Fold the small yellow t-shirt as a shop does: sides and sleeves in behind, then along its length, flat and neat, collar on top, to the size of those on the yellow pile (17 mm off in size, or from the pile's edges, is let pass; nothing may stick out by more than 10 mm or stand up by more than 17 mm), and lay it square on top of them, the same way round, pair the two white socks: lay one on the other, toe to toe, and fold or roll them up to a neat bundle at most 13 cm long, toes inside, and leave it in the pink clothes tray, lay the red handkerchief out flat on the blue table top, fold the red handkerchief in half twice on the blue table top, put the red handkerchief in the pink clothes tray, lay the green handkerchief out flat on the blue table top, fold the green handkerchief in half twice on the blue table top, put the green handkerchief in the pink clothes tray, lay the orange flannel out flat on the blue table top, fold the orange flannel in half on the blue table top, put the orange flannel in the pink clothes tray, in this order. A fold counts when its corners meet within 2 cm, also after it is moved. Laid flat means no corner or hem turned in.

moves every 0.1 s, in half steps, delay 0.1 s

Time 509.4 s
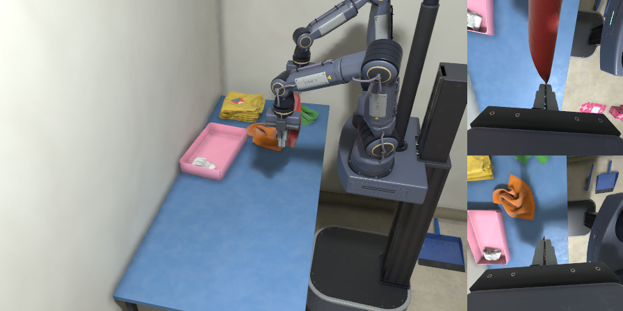C538 R564716630500600500596500473002e632618639 L538716536501600500596499473001e596623498

R501498498
hold
hold
hold
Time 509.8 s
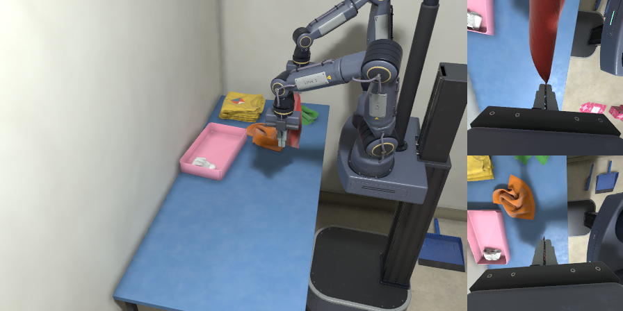C538 R564716630500600500596500473002e632618639 L538716537501600500596499473001e596623498

hold
hold
hold
hold
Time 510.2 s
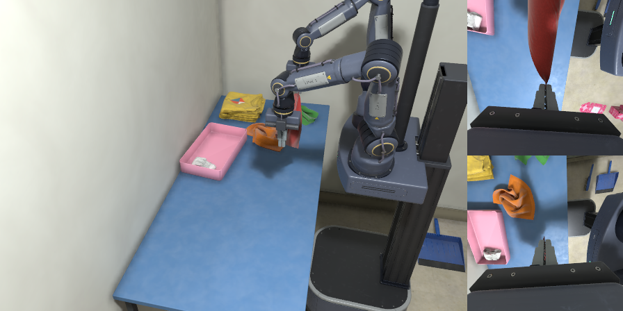C538 R564716630500600500596500473002e632618639 L538716537501600500596499473001e596623498

hold
hold
hold
hold
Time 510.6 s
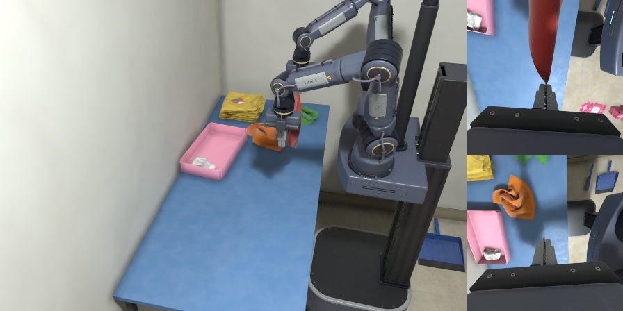C538 R564716630500600500596500473002e632618639 L538716537501600500596499473001e596623498

hold
hold
R504504493 L506504494
R508510482 L511510487
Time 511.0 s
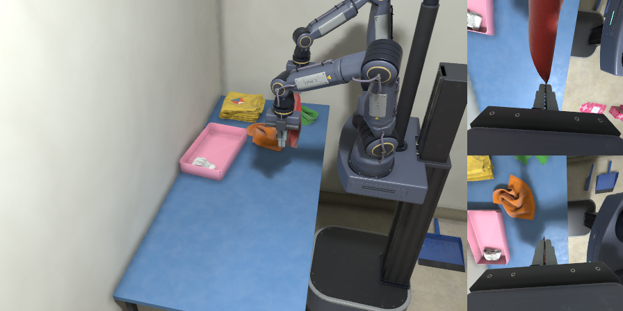C538 R564717629500600500596500473002e631618639 L538717536501600500596499473001e596623498

R514520471 L514518477
R517526463 L518526470
R518530460 L519532468
R516534459 L520534467499500502500
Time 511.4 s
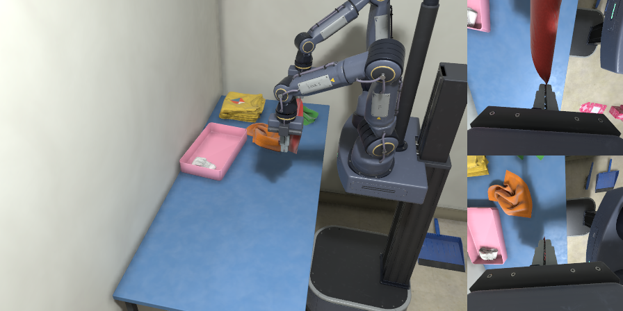C538 R567721623500600500596500473002e630618636 L541721532501600500596499473001e599622497

R516538459 L517536468
R515542461 L515540467
R513542462 L513542467500502500500
R510546463 L513546467
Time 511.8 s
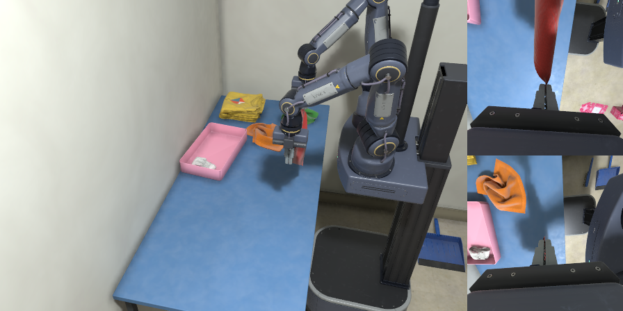C538 R569730614500600500596500473002e624618630 L544730525500600500596500473001e598623497

R510548465 L512548466
R510552465 L510552465
R508550471 L508550471
R504550480 L504550480
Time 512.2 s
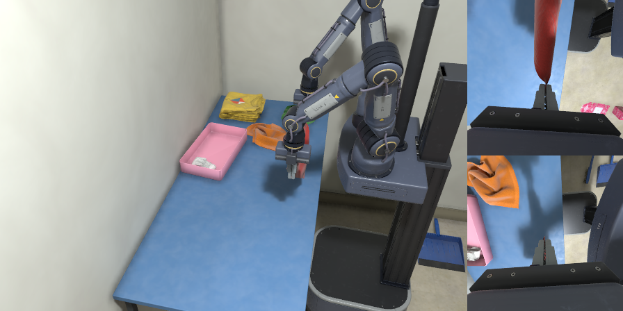C538 R571740607500600500596500473002e615620622 L546740517500600500596500472001e593625495

R496548494499502496500 L494546492499500497500
R482542504497500491500 L482540502496500492500
R466540512496500488500 L465538509496500488500
R458538513496500488500 L458538513496500488500
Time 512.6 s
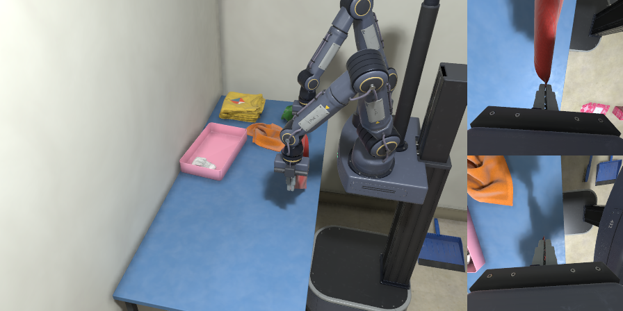C538 R568750606505600499596495473002e602626620 L543750516504600499596495472001e580630494

R457538515497500491500 L455538514497500491500
R459536514498500493500 L460536512498500493500
R462536513498500493500 L462536513498500493500
R462536513498500493500 L462536513496500492500
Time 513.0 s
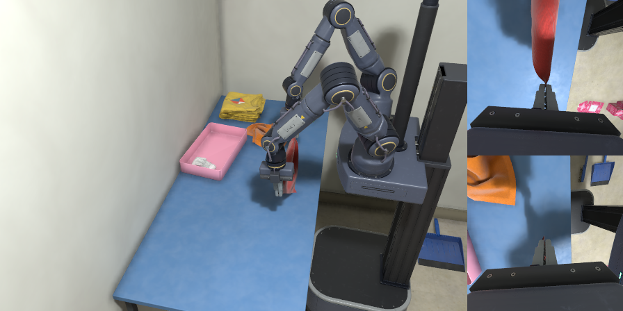C538 R559759608512599497595487473002e590635621 L533759519512599497595488473001e565639495

R462536513498500493500 L462536513496500492500
R462538513498500493500 L462536513498500493500
R462538513498500493500 L460536512498500493500
R461538514497500495500 L460536512497500495500
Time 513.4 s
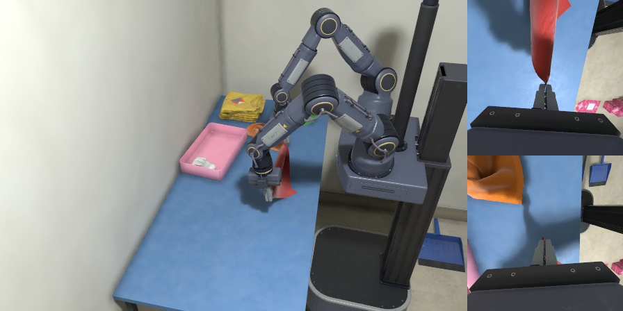C538 R550767611518598495594481473002e580644622 L525767521518598495594481473001e554649498

R461536514497500495500 L462536513499500496500
R462538513 L462538513499500497500
R460538512499500497500 L462538513499500497500
R462538513499500497500 L462536513499500497500
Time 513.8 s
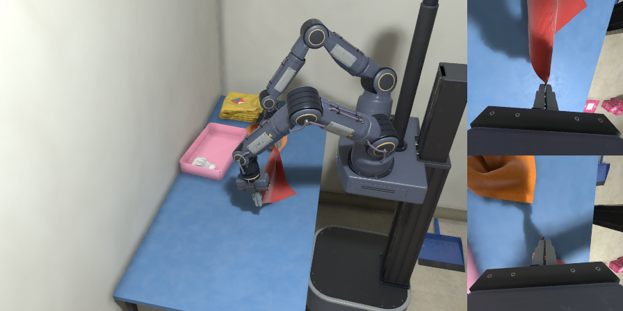C538 R541775613521597494594478473002e572655624 L516775524521598494594478473001e545659501

R461536514499500497500 L460536512499500497500
R460536512499500497500 L460536512499500497500
R462534513 L462534513
R466532512 L466530512
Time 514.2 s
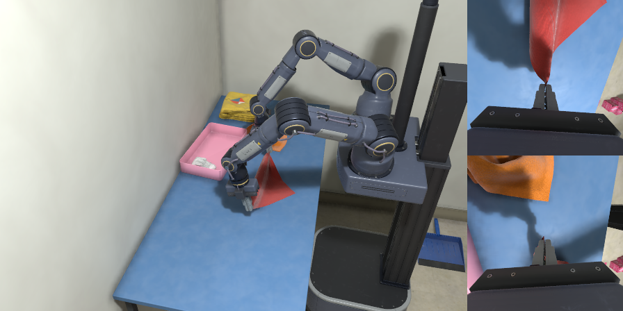C538 R532784616524597493593475473002e566666625 L507784526524597493593475474001e539670505

R473524510 L474522508
R483516507 L482516504
R492506504 L491506503
L499500502
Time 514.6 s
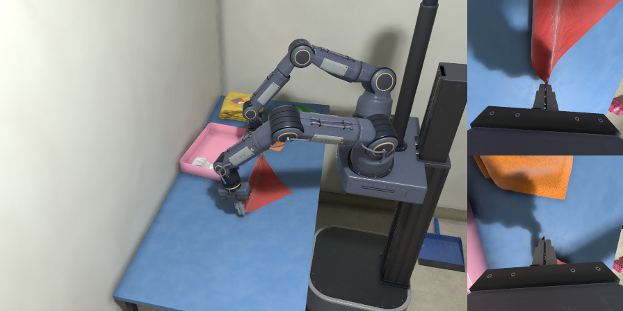C538 R527789618524597493593475473002e563671625 L501789528524597493593475474001e536675506

R502498501
hold
L502498501
hold
L502498501500500500534
L503502505
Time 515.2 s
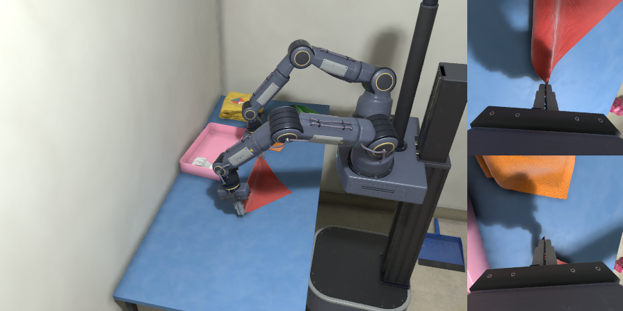C538 R527789617524597493593475473002e563671625 L501789528523597493593476474001e537675507

L504508512
L504508514
hold
hold
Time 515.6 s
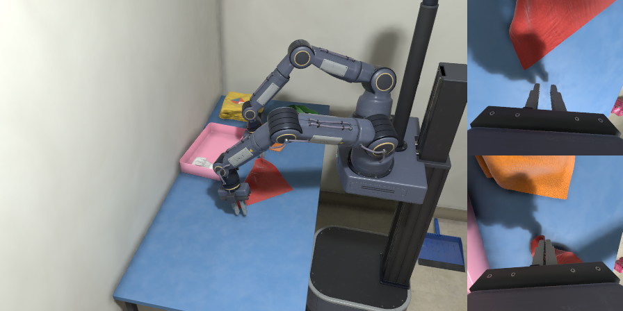C538 R527789618524597493593475473002e563671625 L501790530524597493593476473035e536677508

hold
hold
hold
L503484499499496502500
L503468497500492506500
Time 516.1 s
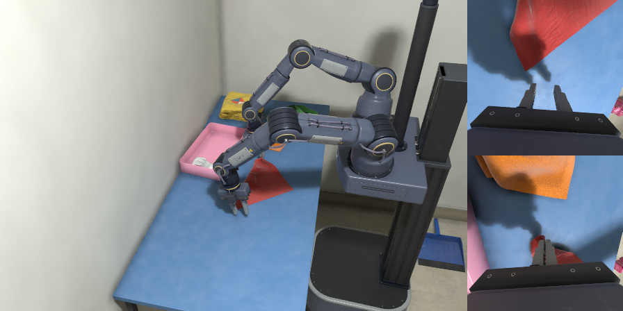C538 R527789618524597493593475473002e563671625 L501789530523597494594476475035e536676508

L506452496502486511500
L508444496502482511500
L513452500502480511500
L520468504501480511500
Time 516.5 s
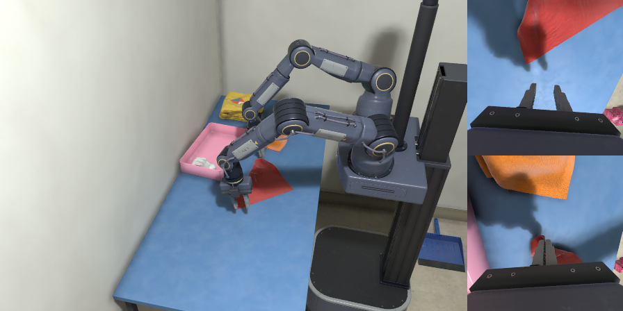C538 R527789617524597493593475473002e563671625 L503779529516599497598484486035e541665504

L530480512501480509500
L537484521500480506500
L548486533500478506500
L556488542497480508500
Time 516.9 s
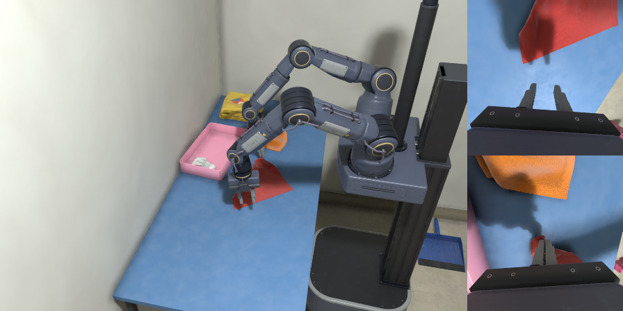C538 R527789617524597493593475473002e563671625 L510776533510599500599490501035e546656506

L561490546498480506500
L563490551500480506500
L566492554500480506500
L568492555500480506500
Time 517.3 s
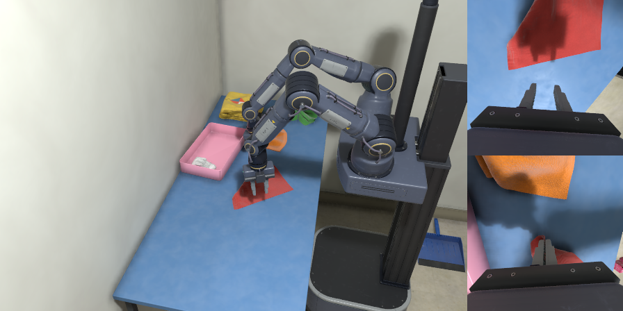C538 R527789618524597493593475473002e563671625 L523774543505600500599495516035e549648515

L564494553500480506500e513476555
L562496553498480506500
L556500546498480506500
L554504541499478504500
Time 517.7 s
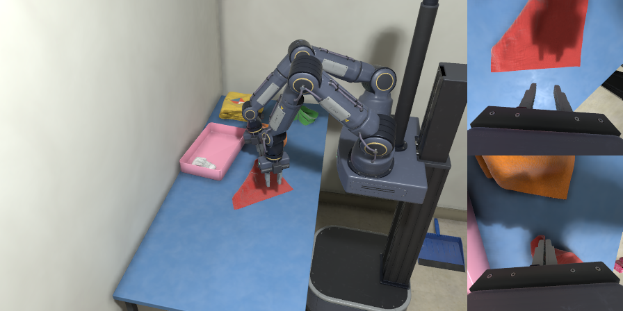C538 R527789618524597493593475473002e563671625 L536774554500600500595500530035e553643529

L549516537499478504500
L545528536499478504500
L542536533499480502500
L539540528499482502500
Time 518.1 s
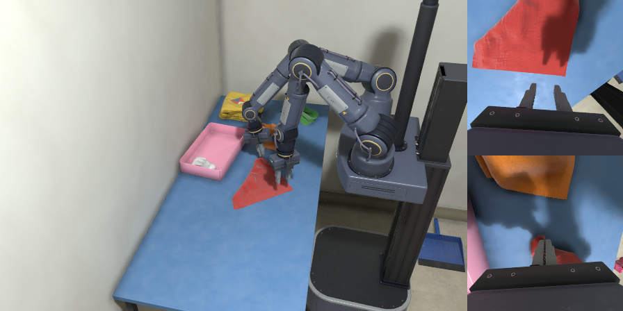C538 R527789618524597493593475473002e563671625 L545779562498600499589502545035e555644547

L530534523499486502500
L520524515499492502500
L510512508
L506504502500498500500
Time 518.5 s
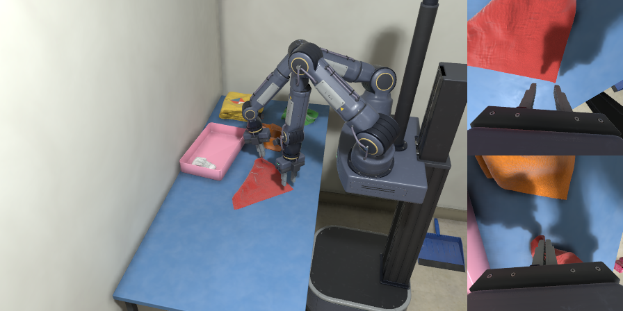C538 R527789618524597493593475473002e563671625 L550785565497600498586503551035e557648560

hold
hold
L506502506500504500500
L513508513500508500500
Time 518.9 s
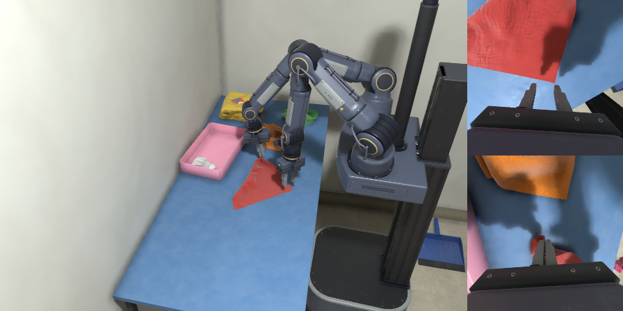C538 R527789618524597493593475473002e563671625 L550785566497600498586503551035e557649560

L517516518500510500500
L520522517500512500500
L515528513500512500500
L508530507502510501500
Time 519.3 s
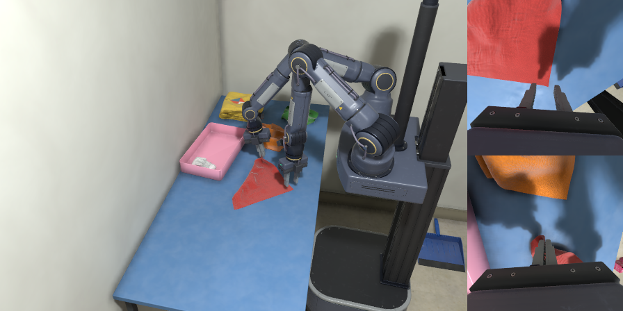C538 R527789618524597493593475473002e563671625 L554790569497600498590503544035e559653568

L504526501
L503518499
L501510498
hold
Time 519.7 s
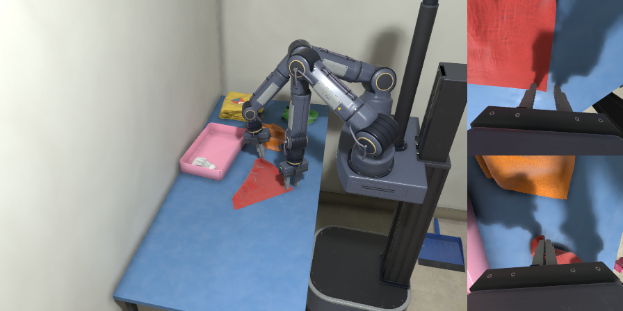C538 R527789618524597493593475473002e563671625 L554794569497600499591503542035e558657571

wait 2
L502500501
L502502501
L502502501
L503502499
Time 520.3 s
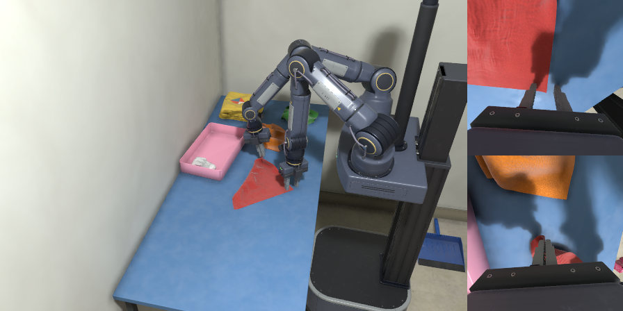C538 R527789618524597493593475473002e563671625 L554795570497600499591503542035e558658572

L503504499
hold
L500504500
hold
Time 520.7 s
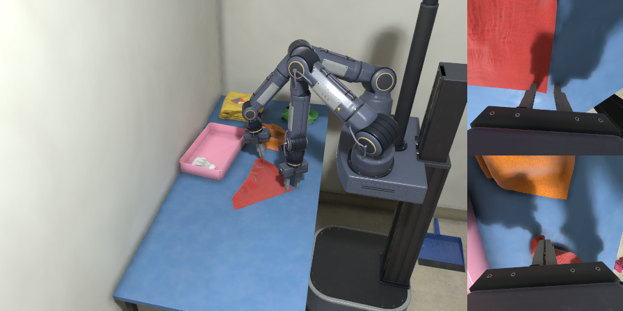C538 R527789618524597493593475473002e563671625 L554796569497600499591503542035e558659572

L503504499
hold
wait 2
L503502499499500502497
L501502498
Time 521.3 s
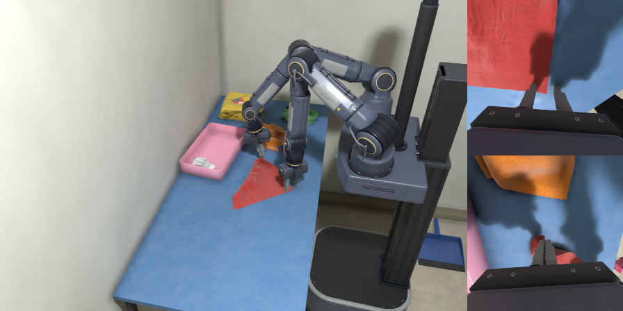C538 R527789618524597493593475473002e563671625 L554796570497600499591503542035e558659573

L499502497497500501494
L497504497
L497502497
L495502496499500502496
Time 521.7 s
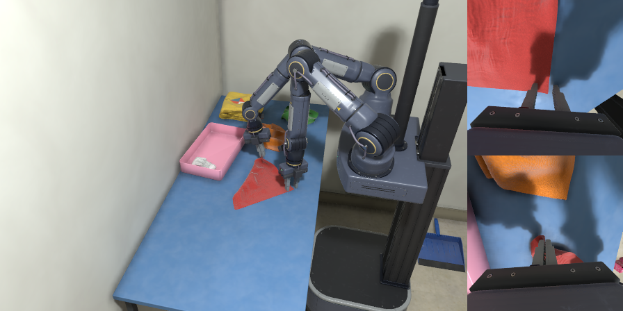C538 R527789618524597493593475473002e563671625 L553796569497600499591503542030e558659572

L495502496499500504493
L495502496
L497502497499500502496
L495502496
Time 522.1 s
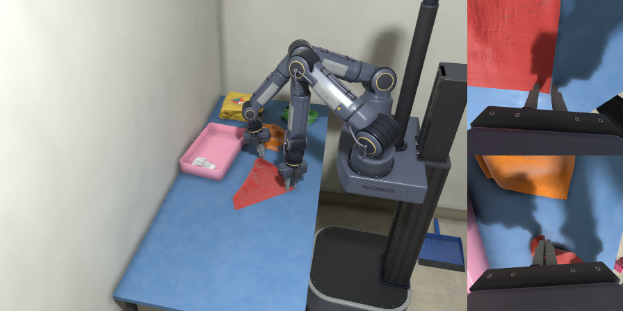C538 R527789618524597493593475473002e563671625 L553796569496600498591504542019e558659573

L497502497499500502496
L497502497
L497502497499500502496
hold
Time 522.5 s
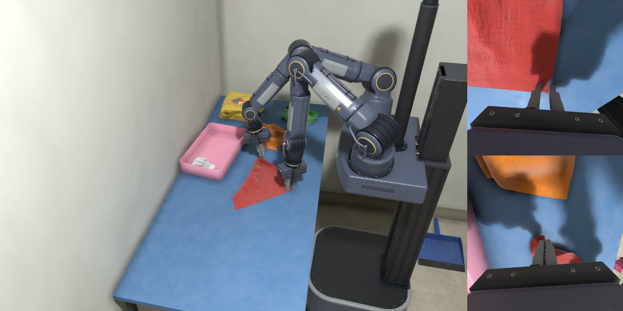C538 R527789618524597493593475473002e563671625 L552796569496600498591505542012e558659573

L497502497499500502494
L497502497499500502494
hold
hold
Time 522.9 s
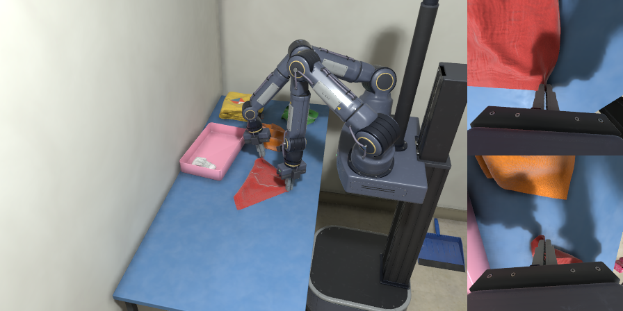C538 R527789618524597493593475473002e563671625 L551796568495600498591506542003e558659573

hold
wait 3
R501492498501494503500 L500492500
R501482498501490504500 L498478499501498498500
R499470496501484509500 L499462497501494496495
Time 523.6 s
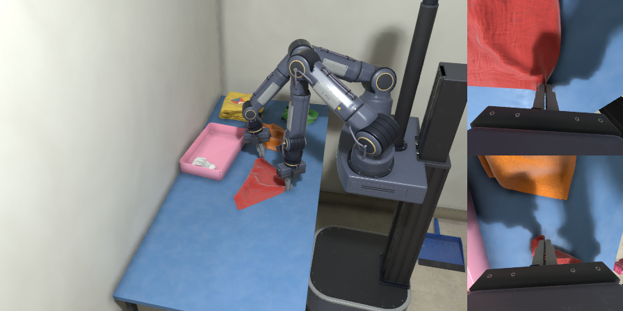C538 R527787618522597494594477476002e564669625 L550794568495600498591505542002e558657571

R499464491502480511500 L501450498501492496500
R498458489502476513500 L501442498502492494500
R496456488502474513500 L501442498502492494500
R492454485502472513500e521462501 L499442496501490496500
